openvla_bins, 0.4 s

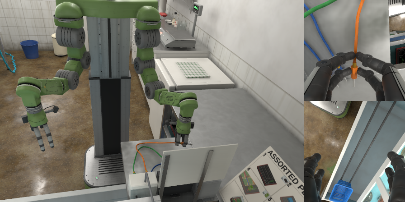R -491 159 977, -8 83 56, 62 48 -62, 126, tips 18 -74 147, 18 74 147, -18 74 147, -18 -74 147. L 144 212 1120, -8 83 55, 4 -55 83, 0, tips 18 9 145, 18 -6 145, -18 -11 145, -18 12 146. Base. Camera 1694, 8 -83 -55

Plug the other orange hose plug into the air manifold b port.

128 128 128 128 128 128 255 128 128 128 128 128 128 128 128 128 128 128 128 125 128 124 127 135 133 0 128 124 124 128 132 122 128 132 122 128 124 123 128 128 128
